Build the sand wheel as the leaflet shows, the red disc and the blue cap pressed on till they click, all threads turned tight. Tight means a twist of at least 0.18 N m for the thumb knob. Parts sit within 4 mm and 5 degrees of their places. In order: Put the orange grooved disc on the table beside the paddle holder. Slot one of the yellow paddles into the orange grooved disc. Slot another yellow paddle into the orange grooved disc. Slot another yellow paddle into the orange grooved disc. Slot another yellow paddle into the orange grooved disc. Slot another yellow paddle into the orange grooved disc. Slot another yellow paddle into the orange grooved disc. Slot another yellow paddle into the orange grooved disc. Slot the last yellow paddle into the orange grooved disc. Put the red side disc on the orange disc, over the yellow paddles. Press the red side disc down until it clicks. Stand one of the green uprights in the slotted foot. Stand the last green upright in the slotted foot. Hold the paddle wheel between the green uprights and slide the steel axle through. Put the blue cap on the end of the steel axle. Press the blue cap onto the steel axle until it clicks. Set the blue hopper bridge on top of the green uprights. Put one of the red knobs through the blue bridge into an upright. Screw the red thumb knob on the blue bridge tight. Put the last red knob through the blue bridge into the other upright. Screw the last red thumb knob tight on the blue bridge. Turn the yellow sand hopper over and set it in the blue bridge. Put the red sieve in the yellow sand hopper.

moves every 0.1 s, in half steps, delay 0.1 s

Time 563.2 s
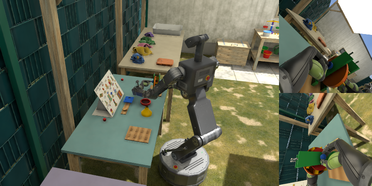C531 R567785788402500519517550585016t515531624i523563625m507561625r490541560l478541554e678766782 L540786793597496526526506404000t521456580i517448626m506456575r490460567l478462560e539766699

hold
R498500499
hold
Li500501500
Rt501506499m499498500
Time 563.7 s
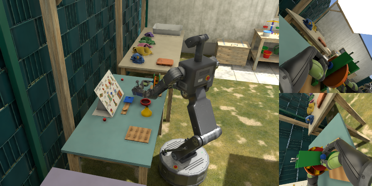C531 R566785789402500519517550585016t515531624i523563625m507561625r490541560l478541554e677766781 L540786793597496526526506404000t521456580i517451625m506456575r490460567l478462560e539766699

hold
R502498499
Rt500506498l500500499
Ri500497499
Rr500501499
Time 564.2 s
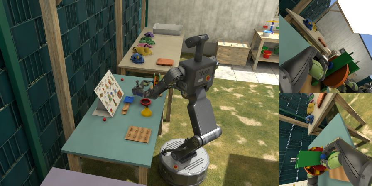C531 R566785789402500519517550585015t516531624i523563625m506560625r490541560l478541554e677766782 L540786793597496526526506404000t521456580i517453624m506456575r490460567l478462560e539766699

Rt500506498
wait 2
Ri499496499
hold
Rt500507498r500500499l501500499
Li500499500
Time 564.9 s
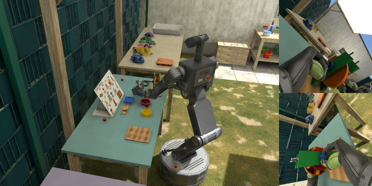C531 R566785789402500519517550585015t515532624i524563625m506560625r490542559l478541553e677766782 L540786793597496526526506404000t521456580i517453624m506456575r490460567l478462560e539766699

Li500498501
hold
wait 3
Li500499500
hold
hold
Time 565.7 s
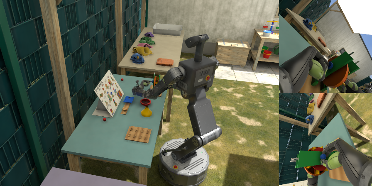C531 R566785789402500519517550585014t515532624i524563625m506560625r490542558l479541553e677766782 L540786793597496526526506404000t521456580i518453624m506456575r490460567l478462560e539766699

Li499498501
hold
hold
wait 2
Li500501500
hold
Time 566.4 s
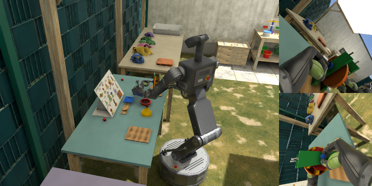C531 R566785789402500519517550585015t515532624i524563625m506560625r490542558l479541553e677766782 L540786793597496526526506404000t521456580i517452625m506456575r490460567l478462560e539766699

hold
hold
Li500499500
hold
Li500498501
hold
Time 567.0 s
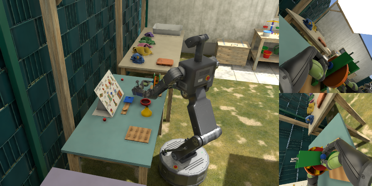C531 R566785789402500519517550585014t515532624i524563625m506560625r490542558l479541553e677766782 L540786793597496526526506404000t521456580i518454624m506456575r490460567l478462560e539766699

hold
Li499498501
Rt499506499m501498499r500501499
Li500499500
Li500501500
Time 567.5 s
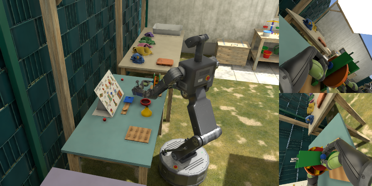C531 R566785789402500519517550585015t515532624i524563625m506560625r490542558l479541552e677766782 L540786793597496526526506404000t521456580i517452625m506456575r490460567l478462560e539766699

Li500499500
hold
Rt500505499i500497500 Li500499500
Rt500501500i500499500m500499500 Li500501500
Rt500499500i500501500m500501500
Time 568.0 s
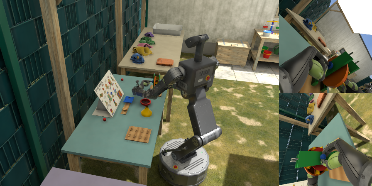C531 R566785789402500519517550585015t514531624i524562625m507560625r490543557l479541552e677766782 L540786793597496526526506404000t521456580i517451625m506456575r490460567l478462560e539766699

Rt500497500i500504500m500504500 Li499498501
Rt500495500i500506500m500507500r500500501 Li500501500
Rt500492500i500509500m500510500r500499504l500498502 L500498500
R504498499t501494500i500505500m500507500l501498503 L496498499
R514496496t501497500r500500504l500499505 L494496500
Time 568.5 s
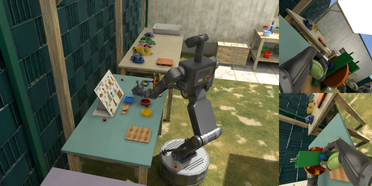C531 R566785789402500519517550585030t514524625i524570625m507569625r490542560l479540554e677766782 L540786793597496526526506404000t521456580i517452625m506456575r490460567l478462560e539766699

R525496493r500500503 L496496499
R533496493l500500503
R531496494500502500500r500500502
R520498497r500500502l500500502
R508498498r500499501 L500498500
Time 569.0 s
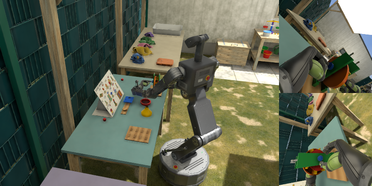C531 R572785788402500520518550585033t515523625i524571625m507571625r490542564l479539558e683765781 L539786793597496526526506404000t521456580i517452625m506456575r490460567l478462560e538765700

Rr500499501
R499498498
Ri500501500
Rt518509500i501511501m500506502r500500502l501500500
Rt541527491i502535497m500520504r500499518l501498506
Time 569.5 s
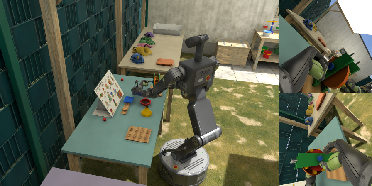C531 R573785787402500520518550585033t516523625i524572625m507571625r490541565l478539560e683765781 L539786794597496526526506404000t521456580i517452625m506456575r490460567l478462560e538765700

Rt550546476i502557483m499554496r496527549l496511533
Rt534559460i501554476m498569481r492579546l487547543
Rt503557457i500534478m497557474r493599515l479579520
Rt487539469i500516486m498529480l484568497
Rt487518487i500507492m499511489l492537484
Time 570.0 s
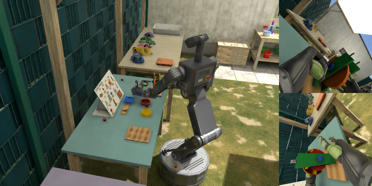C531 R573785787402500520518550585034t568593581i526637603m505647609r483625614l462598602e683765781 L539786794597496526526506404000t521456580i517452625m506456575r490460567l478462560e538765700

Rt492506496i501504495r500510491l500512490
R500498500502500499500t496501500r500506493l501507494
R494496502506506498500i500501499 L503496497
R486494504514514496500 L506496498501500502500
R477494506523522492500r500501499 L506496498
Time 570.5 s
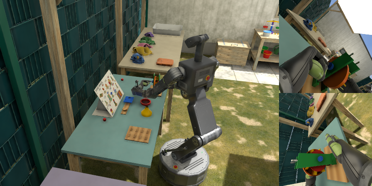C531 R572785788403501523521547586029t555604574i527643597m504653602r483644598l460623585e682766781 L539786793597496526526506404000t521456580i517452625m506456575r490460567l478462560e538765700

R468492511530530488500l500501499e422524473 L506498498
R462490512534536487500t500501500l500501498e404522468
R460490515536538488500e400516460
R466492519534540487500e406508459
R481492528530540488500l499501499e418500466
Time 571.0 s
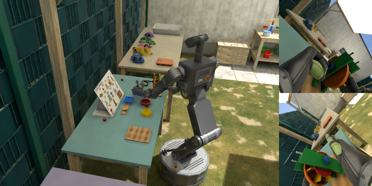C531 R563783793414500552551517584029t556604574i527643597m504653602r483645597l461622586e661771773 L539786793597497526526506404000t521456580i517452625m506456575r490460567l478462560e538765699

R506492546520540489500t501499500e445496482
R529492561510540491500e467494494
R540494566504536493500t500499500l500501498e485494504
R541494561500532494500e492492508
R525494545499522496500
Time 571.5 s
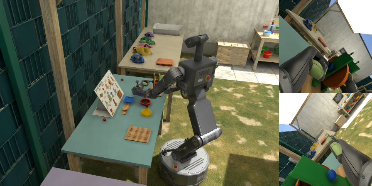C531 R568781808438498579579501562030t555604574i527643597m504653602r483645597l460623585e648771768 L539786794597497526526506404000t521456580i517452625m506456575r490460567l478462560e538765699

R507496525498512499500t499501500l500501499
R498498509
R496498501l500502498
Rt501500500l500502498
hold
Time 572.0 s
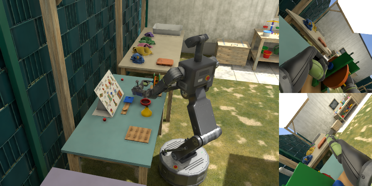C531 R569781814445500583583500555029t555604574i527643597m504653602r483645597l460623585e646769769 L539786793597497526526506404000t521456580i517452625m506456575r490460567l478462560e538765699

R502498499
hold
R500498500l500499501
R496498501 L504496499
R492498502
R490498503
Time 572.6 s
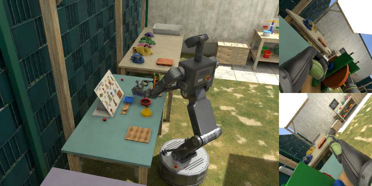C531 R568781814445500583583500555029t556604574i527643597m504653602r483645597l460623585e645769769 L540786794597497526526506404000t521456580i517452625m506456575r490460567l478462560e538765699

R490498503 L504498499
L506498498
R498496501
R498496501 L506496498
R498498501 L508496498
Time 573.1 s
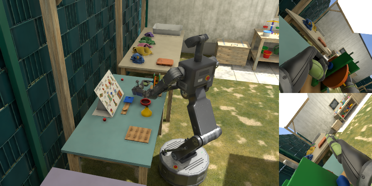C531 R566781814445500583583500555029t556604574i527643597m504653602r483645597l460623585e643769768 L540786793597497526526506404000t521456580i517452625m506456575r490460567l478462560e539766699

R498498499 L508498498
R496496499 L508498498
hold
R500498500 L506498498
hold
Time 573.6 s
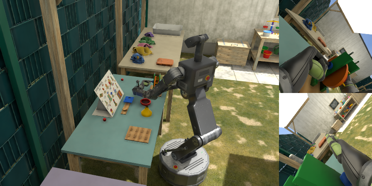C531 R564781815445500583583500555029t556604574i527643597m504653602r483645597l460623585e641768768 L541786793597497526526506404000t521456580i517452625m506456575r490460567l478462560e539766698

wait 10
R504496501
hold
R504498499
Li500501499
hold
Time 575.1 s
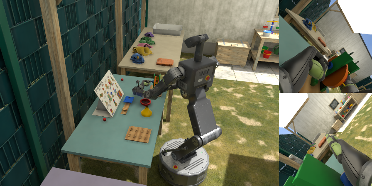C531 R564781815445500583583500555029t556604574i527643597m504653602r483645597l460623585e641768768 L541786793597497526526506404000t521456580i517452625m506456575r490460567l478462560e539767698

Li500503499
Li500502500
hold
hold
hold
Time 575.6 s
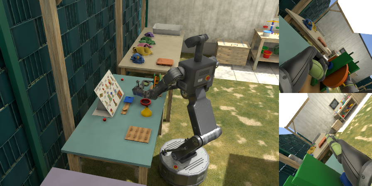C531 R564781815445500583583500555029t556604574i527643597m504653602r483645597l460623585e641768768 L541786793597497526526506404000t521456580i517452624m506456575r490460567l478462560e539767698

hold
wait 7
Li500500499
hold
Li500499500
hold
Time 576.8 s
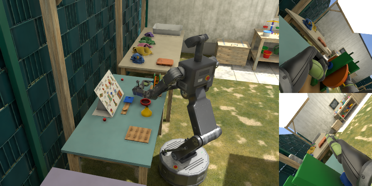C531 R564781815445500583583500555029t556604574i527643597m504653602r483645597l460623585e641768768 L541786793597497526526506404000t521456580i518454624m506456575r490460567l478462560e539767698

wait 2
Li500498501
hold
R506498498 Li499497501
R508498498 L502496499i499499500
R512498499 L498496501
R514496498501498502500 L496496501
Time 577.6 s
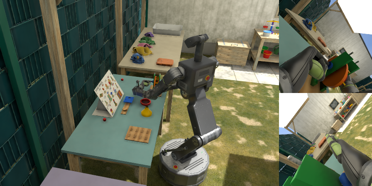C531 R565781814445500583583500555029t556604574i527643597m504653602r483645597l460623585e642768768 L541786793597497526526506404000t521456580i517452625m506456575r490460567l478462560e539766698

R507496496501490502500 L496496501
R495498497500480500500 L498496501i500501500
R479498499500472500500e521494525 Li500502500
R468498502500466500500e518488530 Li500501500
R468498502500470500500 L500498500
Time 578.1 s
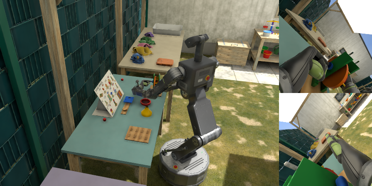C531 R562781814432500573573501568029t556604574i527643597m504653602r483645597l460623585e647769771 L540786793597497526526506404000t521456580i517452624m506456575r490460567l478462560e538766699

R473500501500480500500
R484498502
R494496500
hold
R502498499
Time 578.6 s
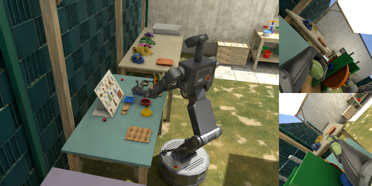C531 R556781814423500564564501577029t556604574i527643597m504653602r483645597l460623585e648767774 L539786794597497526526506404000t521456580i517452625m506456575r490460567l478462560e538765699

hold
R502498499500498500500
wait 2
R502498499 L504496499
R500498500
R498496501 L505498497
R496496501 L505498497
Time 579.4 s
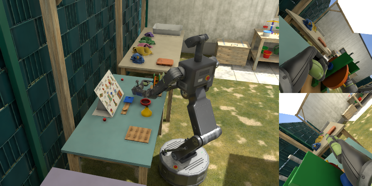C531 R556781814423500563563500577029t556604574i527643597m504653602r483645597l460623585e648767774 L540786794597497526526506404000t521456580i517452625m506456575r490460567l478462560e538765699

R494498502 L505498497
R494498502 L506498498
R494496502 L506498498
R494496502 L508498498
R494496502 L510498497
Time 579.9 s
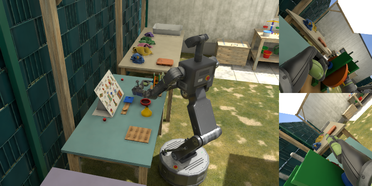C531 R555781814422500563563500578029t556604574i527643597m504653602r483645597l460623585e647767774 L540786793596497526526506404000t521456580i517451625m506456575r490460567l478462560e539766698

hold
Li500503499
hold
Li501504499
hold
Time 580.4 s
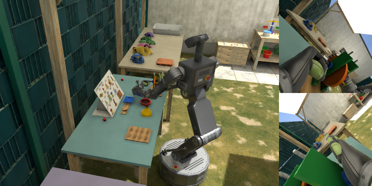C531 R554781814422500562562500578029t556604574i527643597m504653602r483645597l460623585e647766774 L540786793596497526527506404000t521456580i517450625m506456575r490460567l478462560e539766698

hold
Li501504498
Li500505498
hold
Li500502500
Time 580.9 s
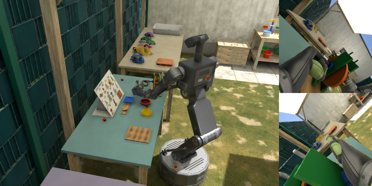C531 R554781814422500562562500578029t556604574i527643597m504653602r483645597l460623585e647766774 L540786793596497526527506404000t521456580i517451625m506456575r490460567l478462560e539766698

R497496503 Li500503499
Li501506498
Li501505498
hold
hold
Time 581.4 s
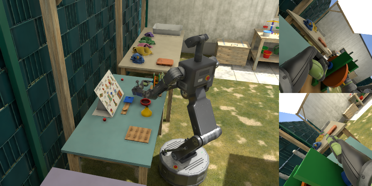C531 R554781815422501562562500578029t556604574i527643597m504653602r483645597l460623585e647766774 L540786793596497527527506404000t521456580i517453624m506456575r490460567l478462560e539766698

Li501504499
hold
Li500502499
Li500502499
hold
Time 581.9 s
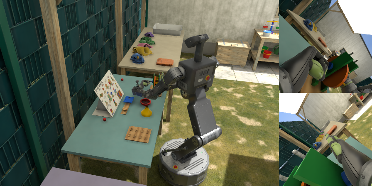C531 R554781815421501562562500579029t556604574i527643597m504653602r483645597l460623585e647766774 L540786793596497527527506404000t521456580i518453624m506456575r490460567l478462560e539766698

Li501505498
Li501505498
hold
hold
hold
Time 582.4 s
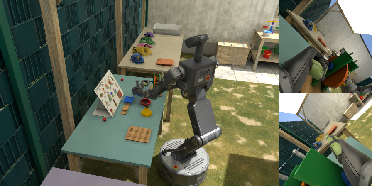C531 R554781815421501562562500579029t556604574i527643597m504653602r483645597l460623585e647766774 L539786793596497527527506404000t521456580i517453624m506456575r490460567l478462560e539766698

hold
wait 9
R502494501
R504494501 L510498499i500504498
R506496498 L506498500
R508496498 Li500503499
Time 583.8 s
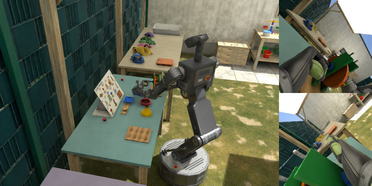C531 R554781815422500562562500578029t556604574i527643597m504653602r483645597l460623585e647767775 L540786793596497526526506404000t521456580i518454624m506456575r490460567l478462560e539766698

R507498494 L504496499
R504498493 Li500502499
R502498491500502500500 L502496499i500503499
R502498491
R502500493 Li500501500
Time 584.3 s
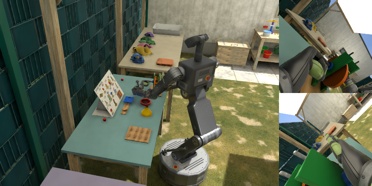C531 R555781813423500564564500577029t556604574i527643597m504653602r483645597l460623585e647767774 L540786793597497526526506404000t521456580i518458622m506456575r490460567l478462560e539766699

R499498496 L504498499i499497501
L506498498
R498496501 L508498498
R496496501 Li500498501
R496496501 L506498498
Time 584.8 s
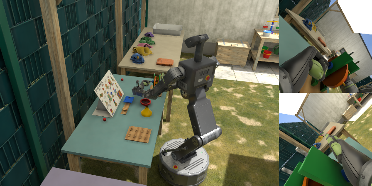C531 R554781813423500564564500577029t556604574i527643597m504653602r483645597l460623585e646767773 L540786793597497526526506404000t521456580i518455623m506456575r490460567l478462560e539766698

L508498498i500497501
R501498502 Li499497501
hold
hold
hold
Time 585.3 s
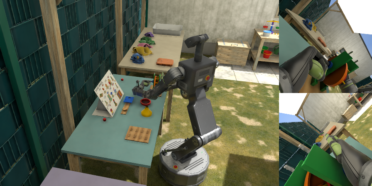C531 R554781813423500563563500577029t556604574i527643597m504653602r483645597l460623585e646767773 L541786793597497526526506404000t521456580i517451625m506456575r490460567l478462560e539766698

hold
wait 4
Li500501500
hold
hold
R504498499 L504498499
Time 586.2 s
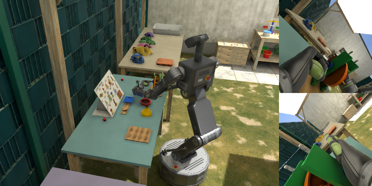C531 R554781813423500563563500577029t556604574i527643597m504653602r483645597l460623585e646767773 L541786793597497526526506404000t521456580i517452625m506456575r490460567l478462560e539766698

R508498498 L502498499
R510498499 L500496500
R510496499 L498496501i500501500
R509496502e502496508 Li499500500
R507498504 Li500500501
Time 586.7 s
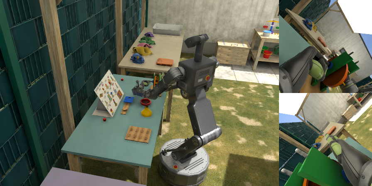C531 R555780813423500564564500577029t556604574i527643597m504653602r483645597l460623585e647767773 L540786793597497526526506404000t521456580i517452625m506456575r490460567l478462560e539766698

R507498511
R507500512
R509500512
R508500508
R503498505
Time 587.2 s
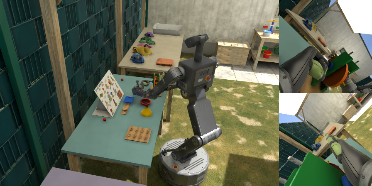C531 R556781815423500564564500577029t556604574i527643597m504653602r483645597l460623585e648767775 L540786793597497526526506404000t521456580i517453624m506456575r490460567l478462560e539766699

hold
R498496499 L504498499
R496496499 L506498498
R496496501 L508498498
R498496501 L508498498
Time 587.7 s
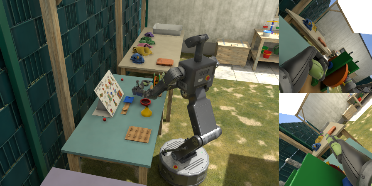C531 R556781816423500564564500577029t556604574i527643597m504653602r483645597l460623585e648766775 L540786793597497526526506404000t521456580i517453624m506456575r490460567l478462560e539766698

R496496501 L510498497
hold
L510498499
hold
hold
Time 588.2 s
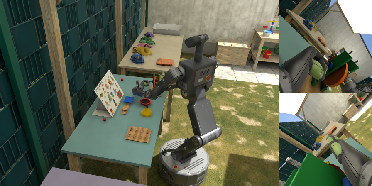C531 R556781816422501563563500578029t556604574i527643597m504653602r483645597l460623585e648766775 L540786793596497526526506404000t521456580i517452625m506456575r490460567l478462560e539766698

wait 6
R498496501
hold
hold
R502496499 L508498498i499499500
R506496498 L506498498
R508496498 L502496499
R508496498 L500496500i499497501
